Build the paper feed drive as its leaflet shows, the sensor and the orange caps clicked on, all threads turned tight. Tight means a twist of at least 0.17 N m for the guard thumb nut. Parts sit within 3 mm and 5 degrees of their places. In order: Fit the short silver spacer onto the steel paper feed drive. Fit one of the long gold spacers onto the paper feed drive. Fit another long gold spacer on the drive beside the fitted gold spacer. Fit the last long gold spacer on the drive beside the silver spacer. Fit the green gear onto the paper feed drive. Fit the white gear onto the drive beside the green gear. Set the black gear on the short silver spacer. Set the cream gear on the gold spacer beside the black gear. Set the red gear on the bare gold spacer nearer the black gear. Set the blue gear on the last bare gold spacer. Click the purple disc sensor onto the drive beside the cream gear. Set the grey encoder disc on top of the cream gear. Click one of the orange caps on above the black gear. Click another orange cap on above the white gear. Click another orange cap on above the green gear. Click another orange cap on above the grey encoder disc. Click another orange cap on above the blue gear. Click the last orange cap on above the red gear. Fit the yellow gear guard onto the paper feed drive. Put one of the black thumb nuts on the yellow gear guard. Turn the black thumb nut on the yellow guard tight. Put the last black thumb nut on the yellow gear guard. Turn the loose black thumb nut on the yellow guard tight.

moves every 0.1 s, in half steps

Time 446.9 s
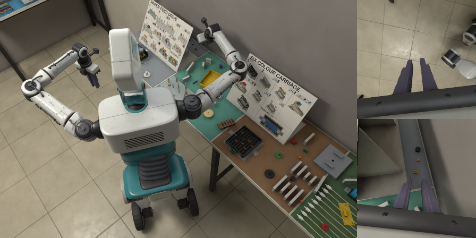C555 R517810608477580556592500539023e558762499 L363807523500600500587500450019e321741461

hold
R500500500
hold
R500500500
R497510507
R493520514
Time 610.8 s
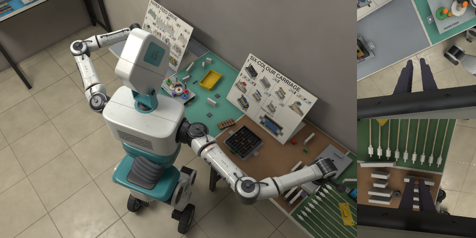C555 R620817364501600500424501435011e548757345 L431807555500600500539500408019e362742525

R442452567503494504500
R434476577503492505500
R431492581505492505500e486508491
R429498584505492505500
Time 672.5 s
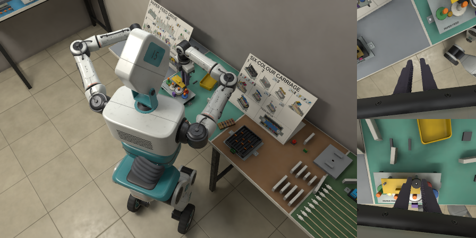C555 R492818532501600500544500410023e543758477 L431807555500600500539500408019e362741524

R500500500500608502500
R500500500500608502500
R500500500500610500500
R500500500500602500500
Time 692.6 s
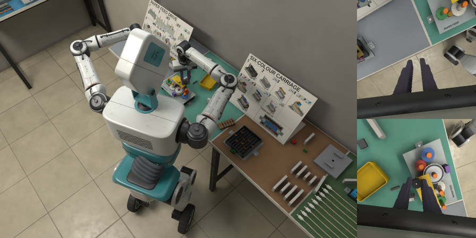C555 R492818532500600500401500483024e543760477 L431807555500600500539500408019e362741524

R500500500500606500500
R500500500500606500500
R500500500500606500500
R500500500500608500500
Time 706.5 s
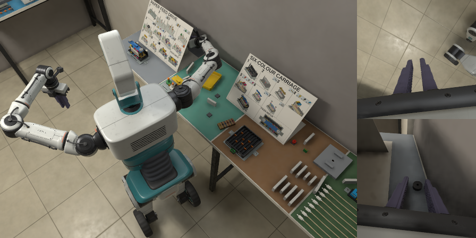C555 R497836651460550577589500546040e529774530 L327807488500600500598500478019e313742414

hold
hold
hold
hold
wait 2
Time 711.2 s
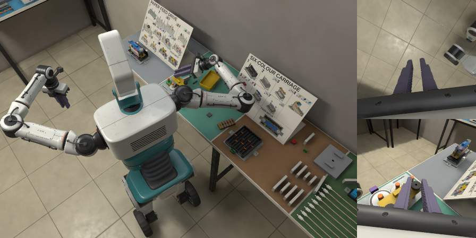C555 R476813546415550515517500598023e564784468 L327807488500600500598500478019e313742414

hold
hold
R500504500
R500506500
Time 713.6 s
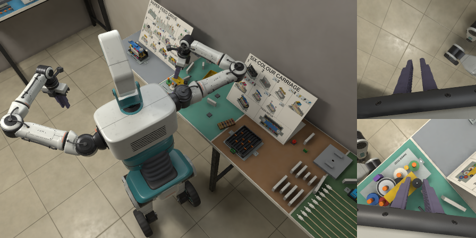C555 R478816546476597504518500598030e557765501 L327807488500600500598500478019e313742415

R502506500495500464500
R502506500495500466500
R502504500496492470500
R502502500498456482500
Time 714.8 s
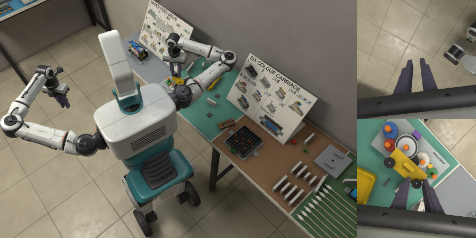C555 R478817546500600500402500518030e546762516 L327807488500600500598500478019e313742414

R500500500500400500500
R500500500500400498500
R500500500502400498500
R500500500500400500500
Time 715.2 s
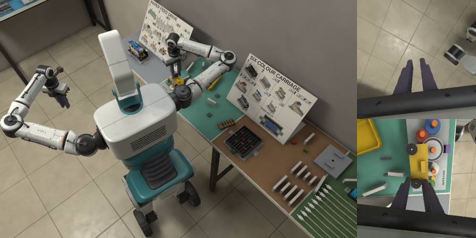C555 R478817546500600500417500445030e546762517 L327807488500600500598500478019e313742414

R500500500500406500500e502494498 Le500500502
R500500500500442500500
R500498500500480500500
R500500500
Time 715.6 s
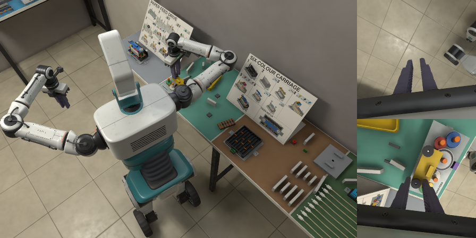C555 R478817546500600500441500419030e546761516 L327807488500600500598500478019e313742414

R500500500500500500470
hold
hold
hold
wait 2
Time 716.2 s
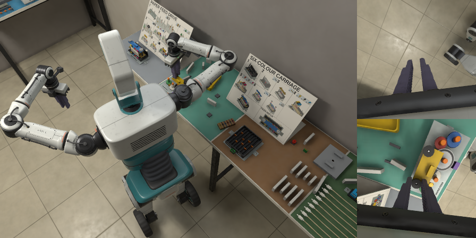C555 R479817546500600500441500419024e546761516 L327807488500600500598500478019e313742414

R498500498500508500500
R498500498500546500500
R500500498500586502500
R500500498500604502500
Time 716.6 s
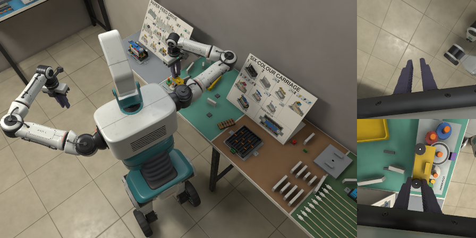C555 R478817546500600500418500443024e546761516 L327807488500600500598500478019e313742414

R500500498500606500500
R500500498498606500500
R500500498498606502500
R500500498498606502500
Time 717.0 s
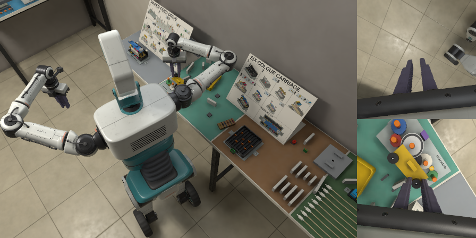C555 R478817546500600500402500521024e546762517 L327807488500600500598500478019e313742414

R500500498500606502500
R502500498500606500500
R502500498498606500500e501494496
R502500498500608502500
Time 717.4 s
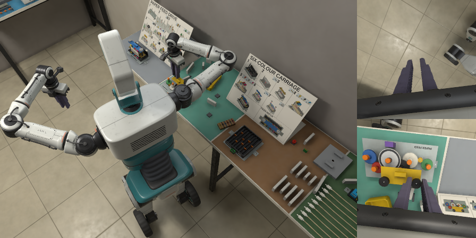C555 R478817546500600500448500585024e546761517 L327807488500600500598500478019e313741414

R502500498500608502500
R502500498498606500500
R502500498498606500500
R504500497500606500500
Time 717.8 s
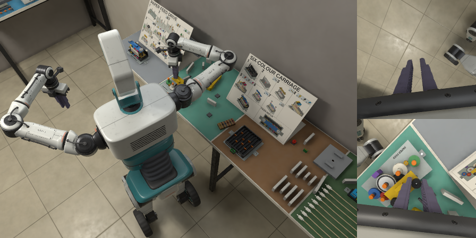C555 R478817546500600500526500596024e546761517 L327807488500600500598500478019e313741414

R503500495498606500500
R503500495498608500500
R501500496498608500500
R501500496498606500500
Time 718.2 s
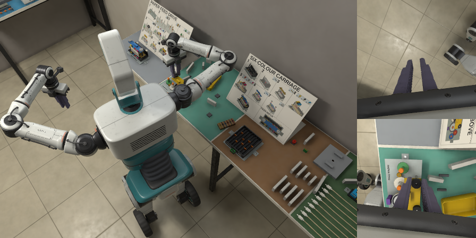C555 R478817546500600501589500546024e546762517 L327807488500600500598500478019e313741414

R501500494498606500500e502494498 Le500502500
R501500494498606500500
R501500494498606502500
R501500494498606502500
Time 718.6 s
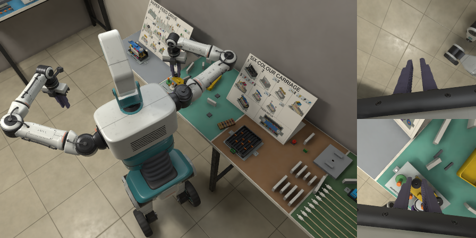C555 R478817546500600501595500468024e546761516 L327807488500600500598500478019e313742415

R499500494498606502500
R499500494498606500500
R499500494498598500500
R499500496498560502500
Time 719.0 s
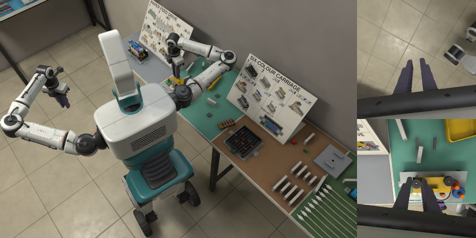C555 R479817546501600501544500410024e546761517 L327807488500600500598500478019e313742415

R499500496498520502500
hold
R499500496500500500500
hold
hold
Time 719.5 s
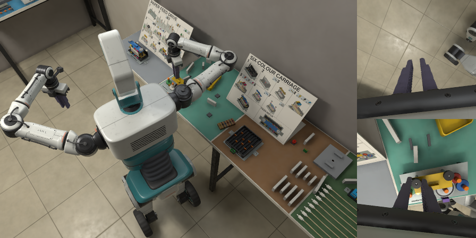C555 R479817546500600501535500406024e546761516 L327807488500600500598500478019e313742414

R499500496498544500500
R499500496498582500500
R497500496500558500500
R497500496500520500500
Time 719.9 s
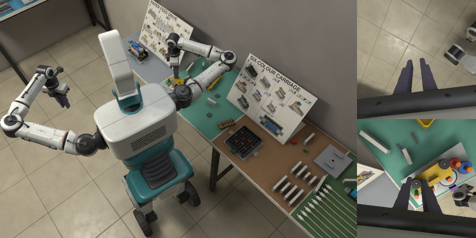C555 R479817546501600501497501400024e546762516 L327807488500600500598500478019e313742414

hold
hold
R499500496498498502510
R497500496498498502506
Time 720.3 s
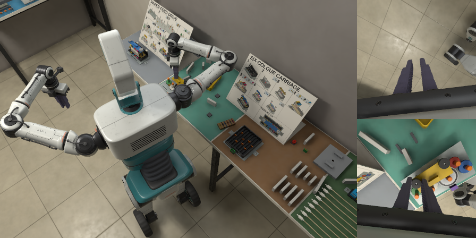C555 R479817546500600500495500400024e546762516 L327807488500600500598500478019e313742414

hold
hold
hold
hold
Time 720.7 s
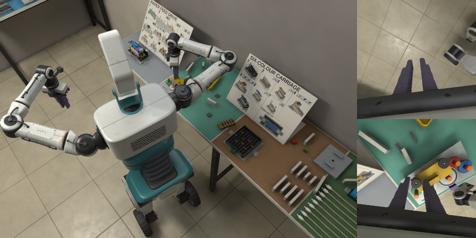C555 R478817546500600500495500400033e546762516 L327807488500600500598500478019e313742414

R500500498500492500500
R500500500500454500500
R500500502500414500500
R500500502500396500500
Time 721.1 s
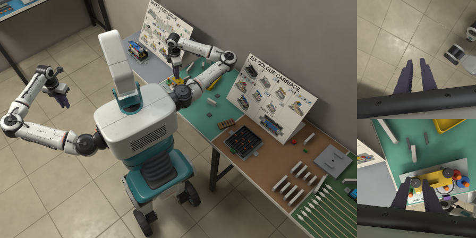C555 R478817546500600500538500408030e546762516 L327807488500600500598500478019e313742414

R500500500500392500500
R500500500502392500500
R500500500502392500500
R500500500500392500500
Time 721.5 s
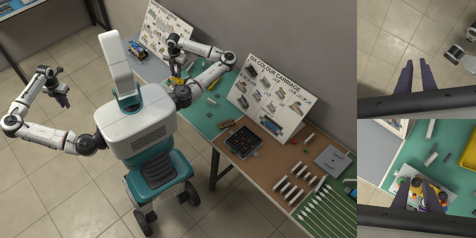C555 R478817546500600500594500466030e546762516 L327807488500600500598500478019e313742414

R500500500500392500500
R500500500502392500500
R500500500502392500500
R500500500500392500500e500494500 Le500500502
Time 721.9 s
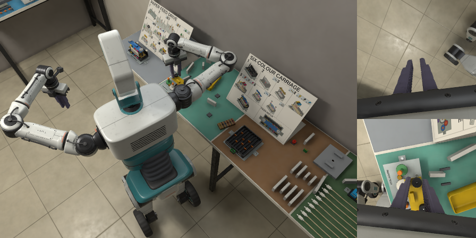C555 R478817546500600500589500546030e546763516 L327807488500600500598500478019e313742414

R500500502500392500500
R500500502500392500500
R502500500500392498500
R500500500500392500500
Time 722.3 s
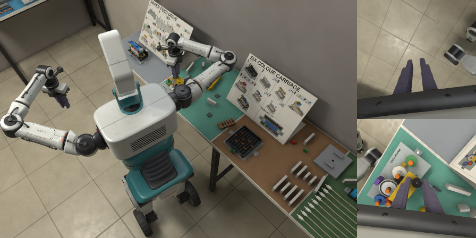C555 R478817546500600500526500597030e546762517 L327807488500600500598500478019e313742415

R500500500500392500500
R500500500500392500500
R500500500500392500500
R500500500500392500500
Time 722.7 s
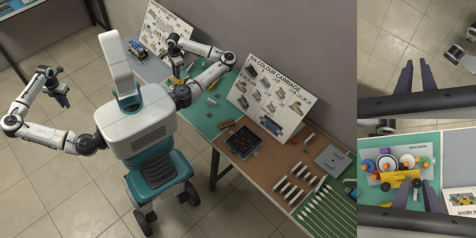C555 R478817546500600500456500590030e546763517 L327807488500600500598500478019e313742415

R500500500500392500500
R500500500500392500500e500494500 Le500500502
R500500500502392500500
R500500500502392500500
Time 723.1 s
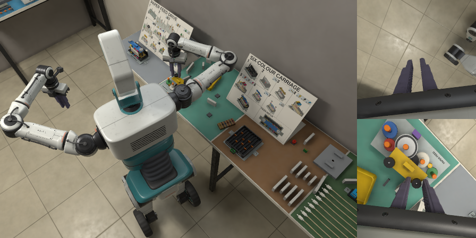C555 R478817546500600500402500518030e546762516 L327807488500600500598500478019e313742415

R500502500500392498500
R500500500500392498500
R500500500500392500500
R500500500500392500500
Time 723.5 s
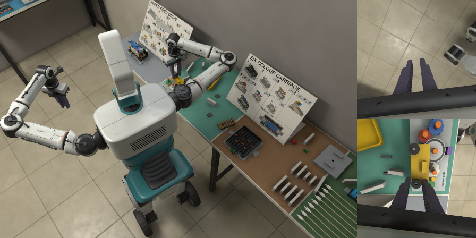C555 R478817546500600500420500440030e546763516 L327807488500600500598500478019e313742414

R500500500500400500500
R500500500500438500500
hold
hold
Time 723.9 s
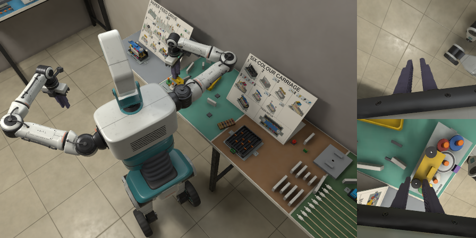C555 R478817546500600500448500414030e546763516 L327807488500600500598500478019e313742414

R500500500500500500470
hold
hold
hold
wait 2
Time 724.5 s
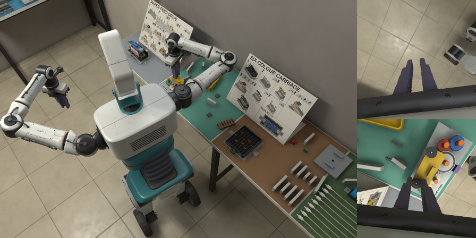C555 R479817546500600500448500414023e546763516 L327807488500600500598500478019e313742414

R500500500500508500500
R500500500500546500500
R500500500500588500500
R500500500500606500500e498494498
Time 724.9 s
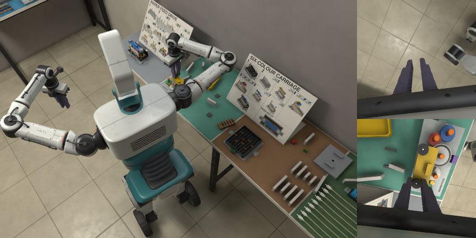C555 R478817546500600500422500437023e546763516 L327807488500600500598500478019e313742414

R500500500500610500500
R500500500500610500500
R500500500500610500500
R500500500500610500500
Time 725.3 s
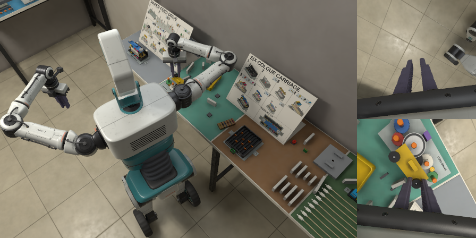C555 R478817546500600500401500516023e546762516 L327807488500600500598500478019e313741414

R500500500500608500500
R502500500498608500500
R502500500498610500500
R502500500500610500500
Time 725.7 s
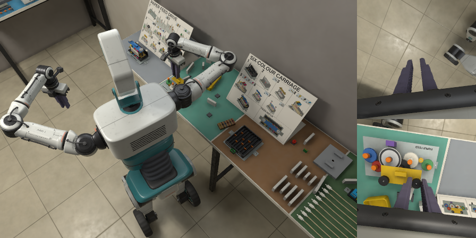C555 R478817546500600500445500584023e546763517 L327807488500600500598500478019e313741414

R502500500500610500500
R502500500500610500500e502492498 Le502500500
R502500500500610500500
R502500500500610500500
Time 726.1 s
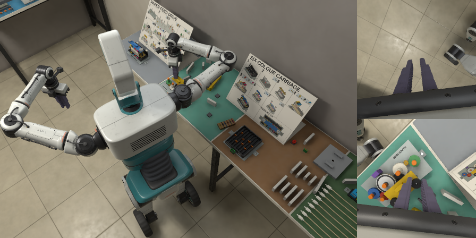C555 R478817546500600500516500599023e546762517 L327808488500600500598500478019e313741414

R502500498500610500500
R502500498500608500500
R502500498498608500500
R502500498498610502500
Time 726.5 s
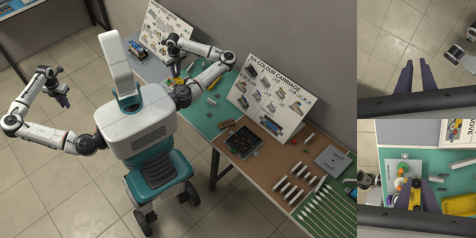C555 R478817546500600500589499546023e546762517 L327807488500600500598500478019e313741414

R502500498500610502500
R502500498500610500500
R502500498498610500500
R501500496498608502500
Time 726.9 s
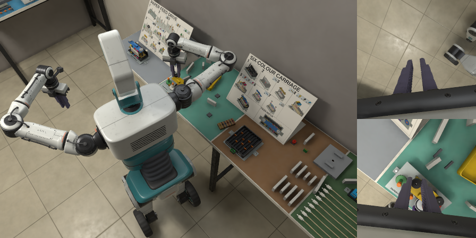C555 R478817546500600500593500464023e546762517 L327807488500600500598500478019e313741414

R499500496500608502500
R500500498500610500500e500494498
R500500498500610500500
R500500498500610500500
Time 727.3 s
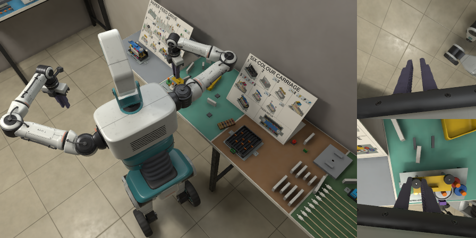C555 R479817546500600500536500407023e546762516 L327807488500600500598500478019e313741415

R500500498500602500500
R500500498500562500500
R500500498500522500500
hold
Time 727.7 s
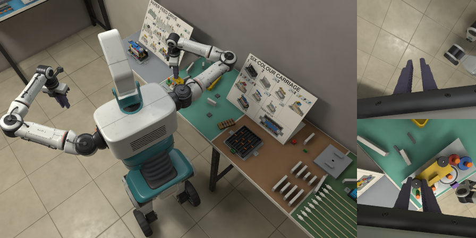C555 R479817546500600500488500401023e546762517 L327807488500600500598500478019e313741414

hold
R500500498500498500510
R500500498500498500507
hold
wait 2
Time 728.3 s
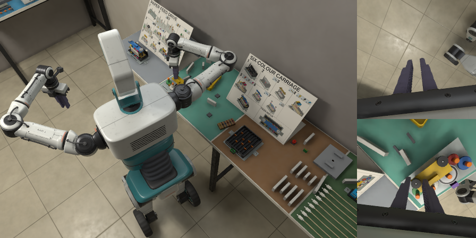C555 R479818546500600500488500401030e546762516 L327807488500600500598500478019e313741414

hold
R500500502500492500500
R500500502500454500500
R500500500500412500500
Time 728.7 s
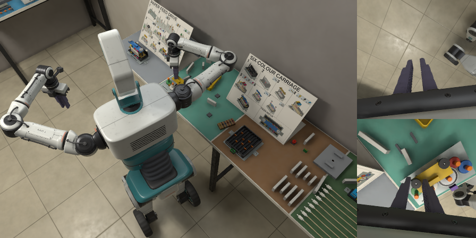C555 R479818546500600500503500400030e546762516 L327807488500600500598500478019e313741414

R500500500500394500500
R500500500500390500500
R500500500500390500500
R500498500500392500500
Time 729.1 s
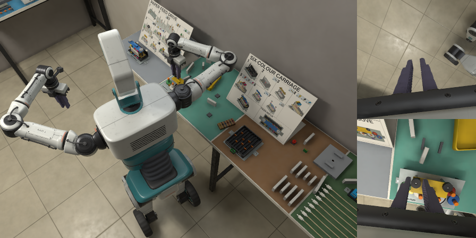C555 R479817546500600500575500434030e546763516 L327807488500600500598500478019e313741414

R500500500500392500500e500494500 Le502500500
R498500500500390500500
R498498500502390500500
R500500500500390500500
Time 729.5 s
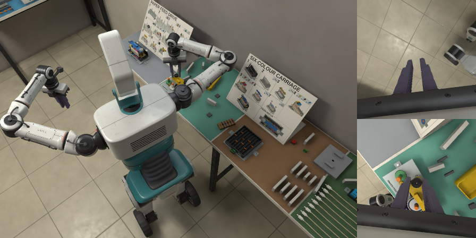C555 R478817546500600500599500512030e546762517 L327807488500600500598500478019e313741414

R502502500500390500500
R500500500500392500500
R500500500500392500500
R500500500500390500500
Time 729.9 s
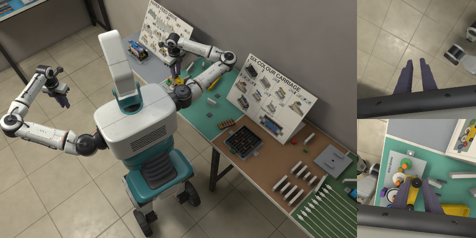C555 R478817546500600500558500582030e546762517 L327807488500600500598500478019e313741414

R500500500500390500500
R500500500500392500500
R500500500500392500500e501496496
R500500500500390500500 Le498506500
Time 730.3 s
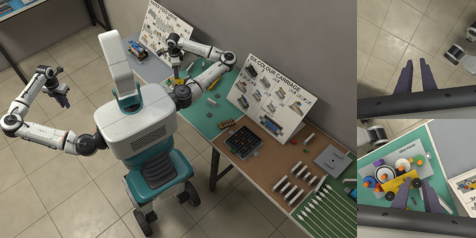C555 R478817546500600500489500599030e546762516 L327807488500600500598500478019e313741414

R500500500500390500500
R500500500500390500500
R500500500500390500500
R500500500500392500500
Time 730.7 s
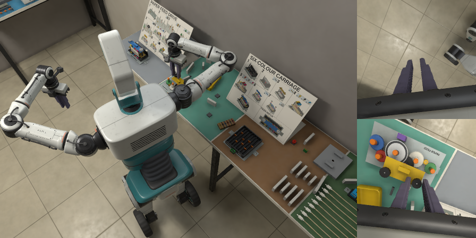C555 R478817546500600500413500549030e546763516 L327807488500600500598500478019e313742414

R500500500502392500500e500496498
R500500500502390500500
R500500500500390498500
R500500500500392498500
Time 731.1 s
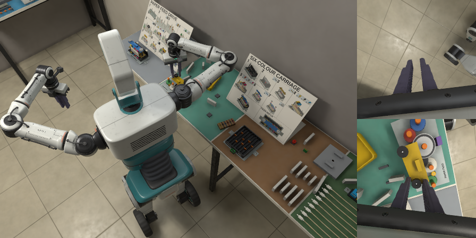C555 R478817546500600500402500478030e546762517 L327807488500600500598500478019e313741414

R500500500500392500500
R500500500500398500500
R500500500500436500500
hold
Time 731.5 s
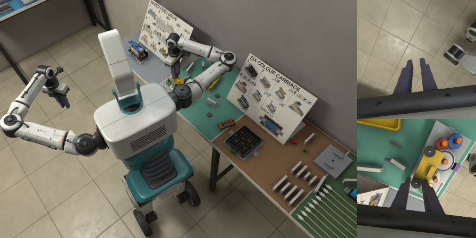C555 R478817546500600500445500417030e546763517 L327807488500600500598500478019e313741414

hold
R500500500500500500471
hold
hold
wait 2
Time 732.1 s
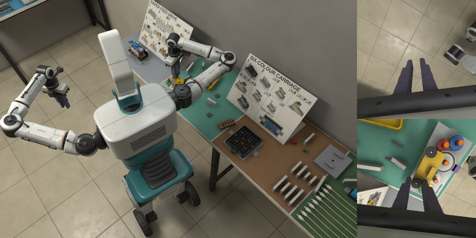C555 R479817546500600500448500415024e546763517 L327807488500600500598500478019e313741414

hold
R500500500500508500500
R500500500500546500500
R500500500500588500500
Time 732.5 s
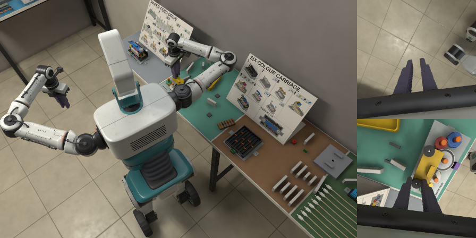C555 R479817546500600500436500423024e546763517 L327807488500600500598500478019e313741414

R500500500500606500500e500494500 Le500502500
R500500500500608500500
R500500500500610500500
R500500500500610500500
